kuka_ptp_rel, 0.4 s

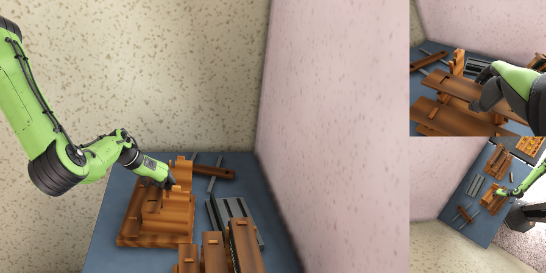R joints -31 47 114 -61 107, 356 -413 147, 32 15 -94, 38 -92 -2, 48, tips 15 14 124, 24 77 125, 7 77 125, -10 43 56. Torso joints 845. Base. Camera -492 -919 800, 83 34 -44, 40 -92 4

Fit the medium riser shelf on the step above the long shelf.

PTP_REL {A1 -0.03, A2 0.29, A3 0.08, A4 -0.06, A5 0.25}
GRIP(33.5)
SET_torso({t1 -5.0})
